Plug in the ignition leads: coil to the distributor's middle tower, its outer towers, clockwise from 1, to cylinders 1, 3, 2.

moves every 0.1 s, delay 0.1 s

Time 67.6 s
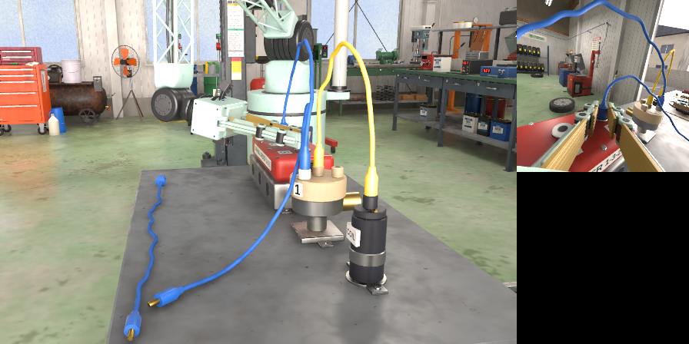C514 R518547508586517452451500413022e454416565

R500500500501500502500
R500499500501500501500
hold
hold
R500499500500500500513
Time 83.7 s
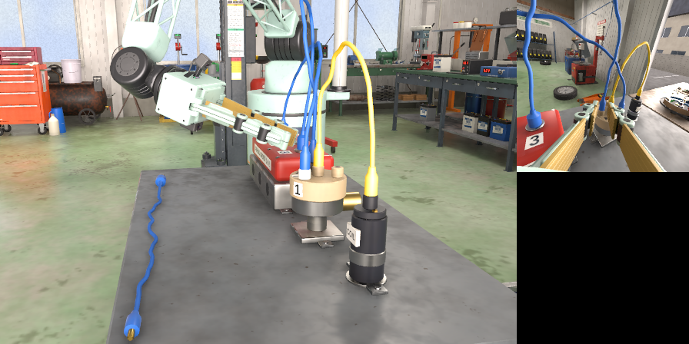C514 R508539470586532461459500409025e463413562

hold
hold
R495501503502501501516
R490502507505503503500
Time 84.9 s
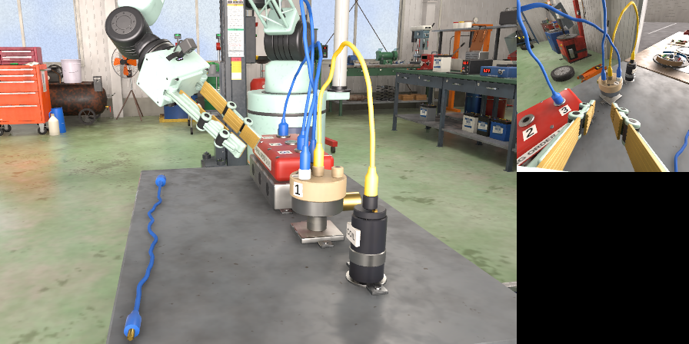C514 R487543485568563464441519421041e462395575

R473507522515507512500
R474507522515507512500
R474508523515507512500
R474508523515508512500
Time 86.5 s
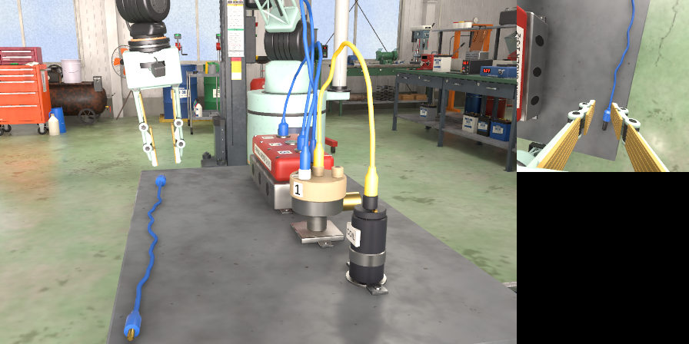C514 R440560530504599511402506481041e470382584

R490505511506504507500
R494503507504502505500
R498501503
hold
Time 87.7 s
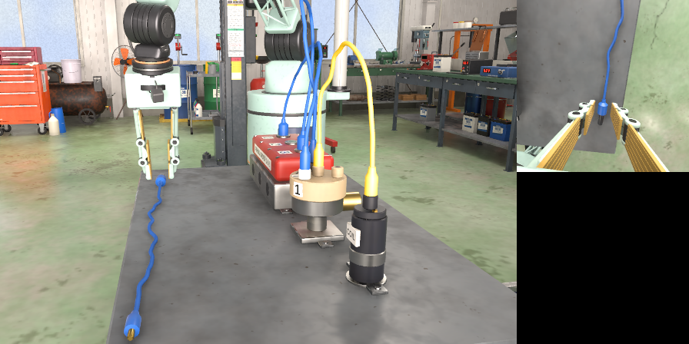C514 R437571535497598518401500485041e469388578

R500510502
R499508501500501500500
R500504501
hold
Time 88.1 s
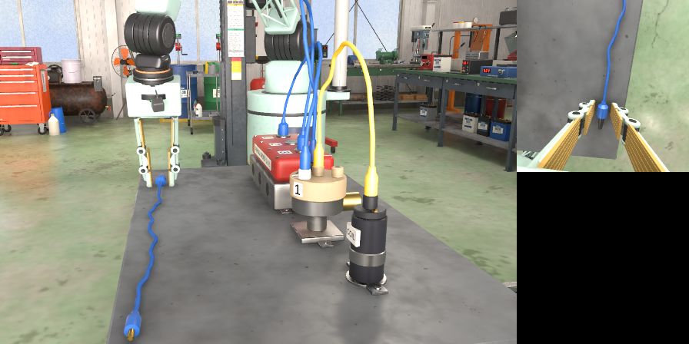C514 R437575535497598518401500486041e467392576

hold
R500500500500500500460
hold
hold
hold
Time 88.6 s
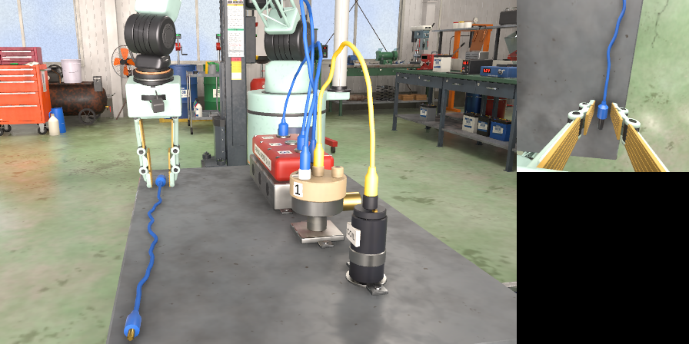C514 R437575536497598518401500486035e467392576

hold
hold
hold
hold
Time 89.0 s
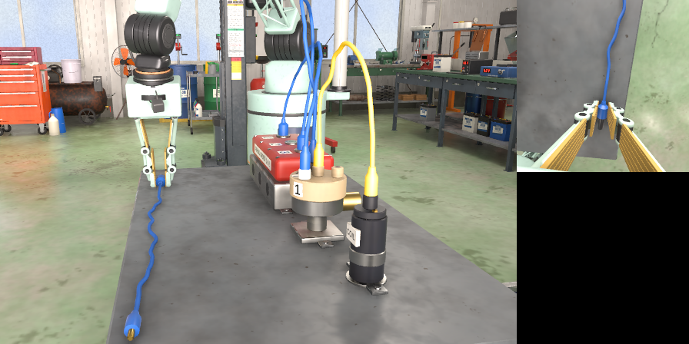C514 R437575536497598518401500486022e467392576

hold
hold
R500493500
R501484499499499500500
R506476497497497497500
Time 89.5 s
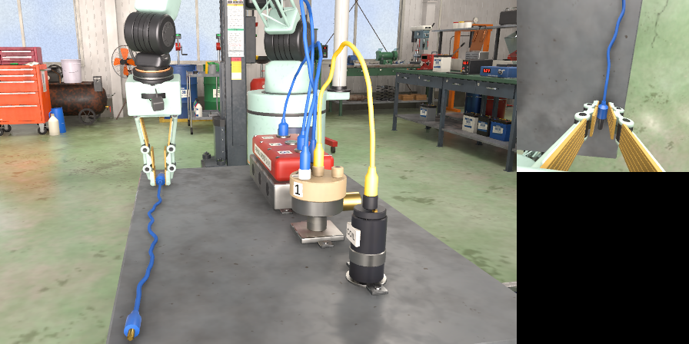C514 R437572535497598517401500486022e468389578

R512474495495495493500
R518475494493493490500
R521478493491492487500
R523479493489491486500
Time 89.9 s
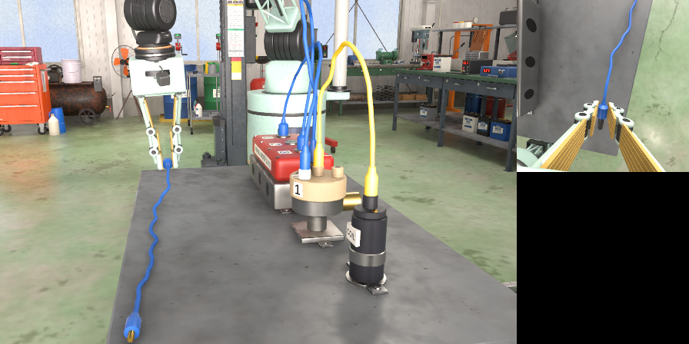C514 R444561533507599508404509475022e470380586

R524480493488491486500
R525479493488491486500
R527479493488491485500
R528479493488491485500
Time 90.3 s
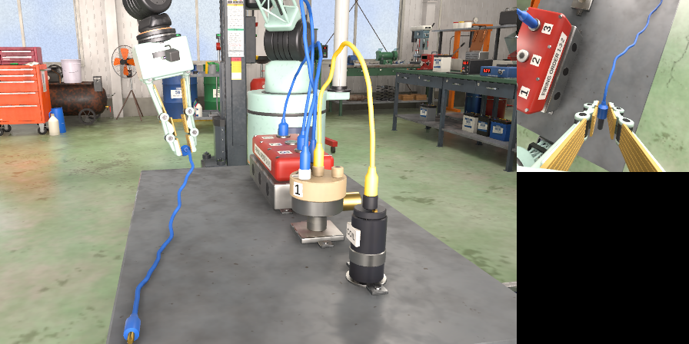C514 R454553530523597495410519461022e469375593

R529480495487491486500
R530482495487491486500
R529482495486491486500
R529484496486491486500
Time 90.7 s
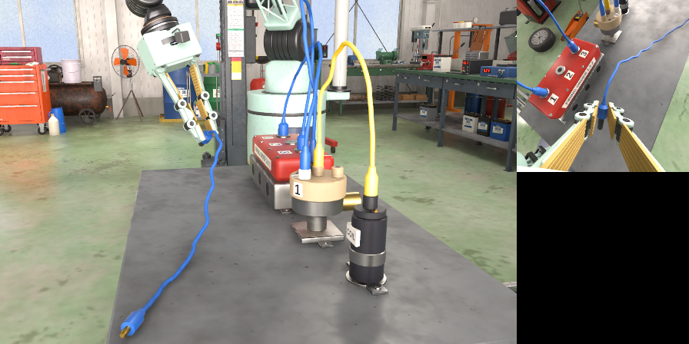C514 R469544528543588481422526443022e467371599

R529484497485492486500
R530485498485492487500
R530486498485492487500
R530488499485493487500
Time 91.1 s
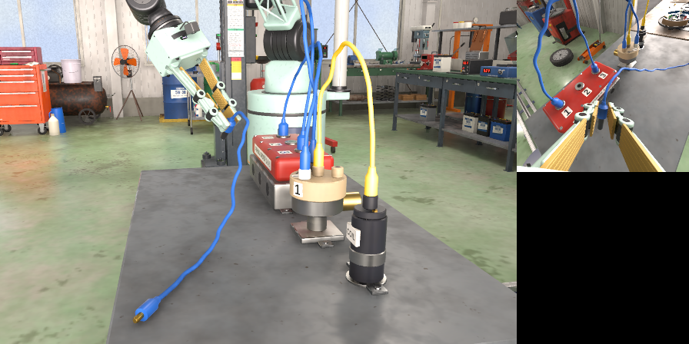C514 R482537527560574470434524429022e464371600

R530488499485493487500
R531489500484493487500
R531492500484493487500
R530495501484494487500
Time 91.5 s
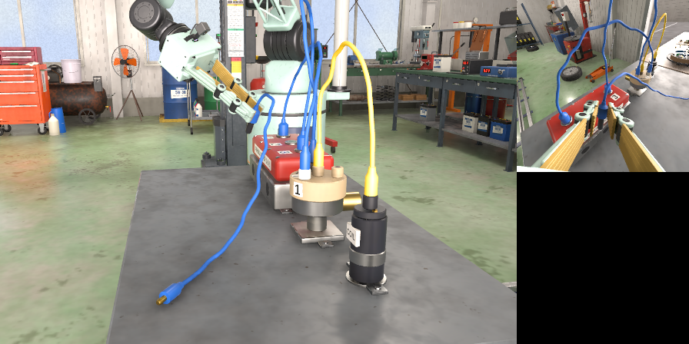C514 R496532527574555462445517418022e459377597

R530497502484493488500
R528500503485494488500
R525504503488495490500
R520505504489495491500
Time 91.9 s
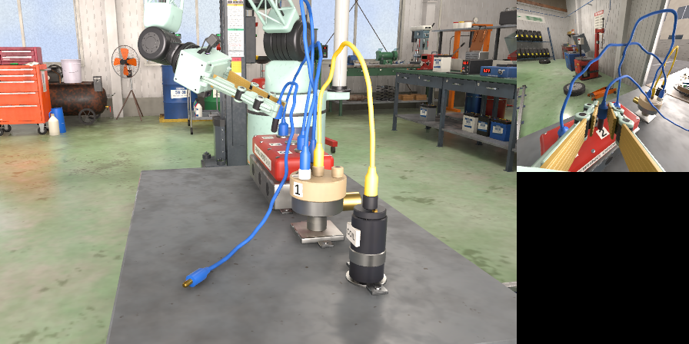C514 R508532528584535459454506411022e454388588

R516505503491496493500
R511505502494497495500
R508504502496498497500
hold
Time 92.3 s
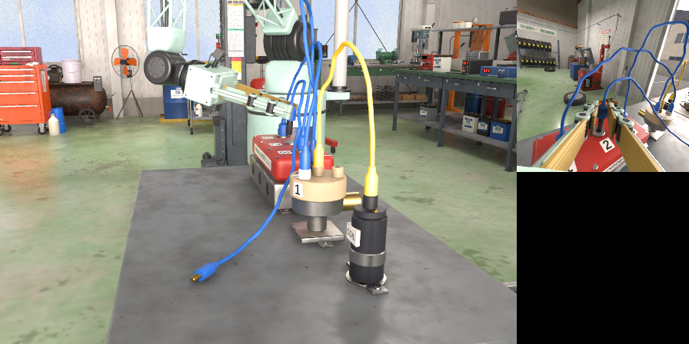C514 R513534529588525460458500409022e451397581

R501501501
hold
hold
hold
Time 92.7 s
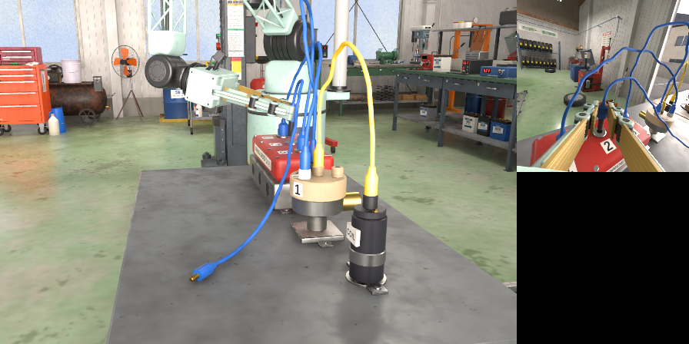C514 R513534530588524460459500409022e451397581

hold
R500502500498500498500
R500504500498500497500
R499506499
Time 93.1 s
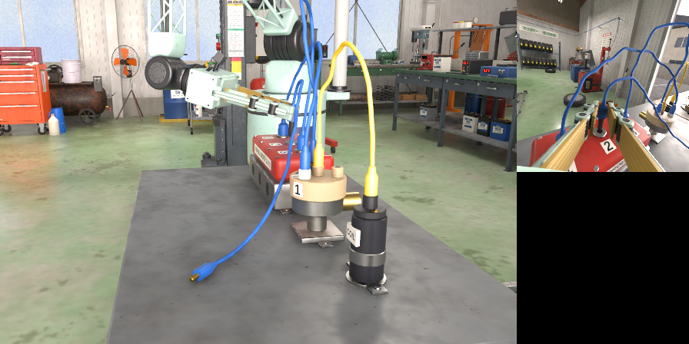C514 R514535530589523459459499409022e450398580

R500506500499500499500
R500507500
R500506500
R500506500
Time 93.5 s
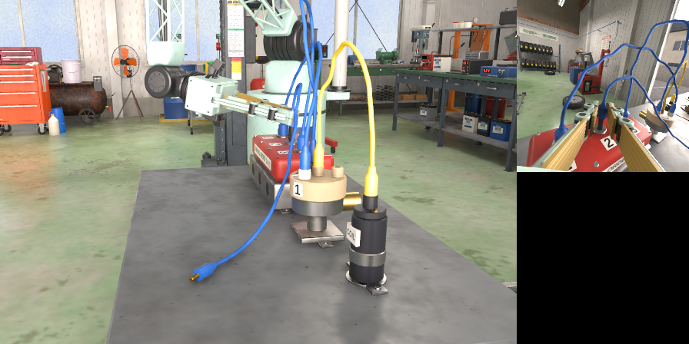C514 R513538529589520459458499409022e448404577

R500506500
R500504500
hold
hold
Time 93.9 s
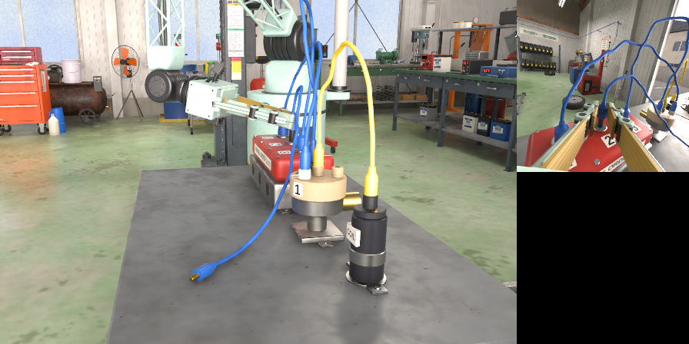C514 R514540529589520459458499409022e447405577

R499505500501500502500
R499509500
R499511501501500502500
R499513501501500503500
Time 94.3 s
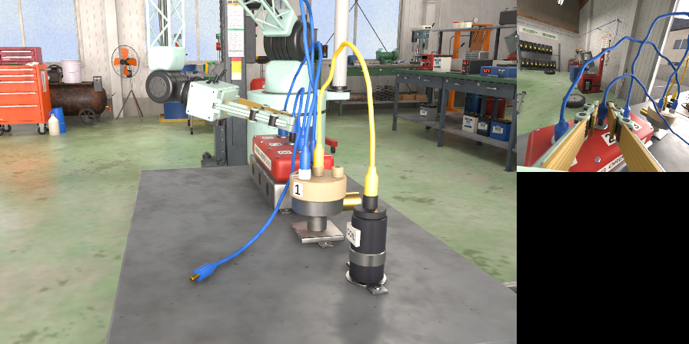C514 R514542529589521459458499409022e447407576

R499515500
R499515500
R499519500
R499521500
